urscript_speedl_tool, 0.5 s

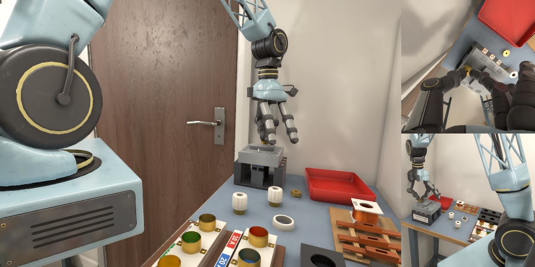R 211 123 702, 1 100 -4, 13 -4 -99, 5, tips 0 -15 174, 30 115 166, 0 13 177, -30 108 169. Camera 264, 0 17 99, 100 0 0

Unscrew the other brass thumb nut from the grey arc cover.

speedl(in_tool([-0.001, 0.001, -0.001, 0.10, 0.23, -1.54]), a=5)
rq_move(255)
set_thumb([0.000, 0.005, -0.003])
set_index([0.000, -0.021, 0.013])
set_middle([0.000, -0.008, -0.004])
set_ring([0.000, -0.018, 0.009])
